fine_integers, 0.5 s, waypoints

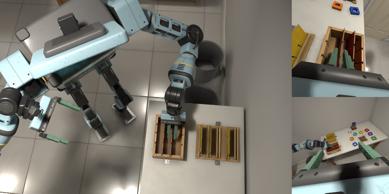R 374 -190 505, 67 53 -52, 63 -78 2, 110. L 527 135 67, 53 -49 -69, -68 -74 0, 18. Base. Camera 812 -127 1533, -33 18 -93, 59 80 -5
37426,-19042,50468,-23540,-8483,-13245,11000,52697,13479,6683,24680,-9624,10623,1761,0,0,0

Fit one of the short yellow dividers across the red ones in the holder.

37426,-19044,50465,-23542,-8483,-13244,11000,52794,13590,8737,24695,-9633,10596,2438,5,4,-2
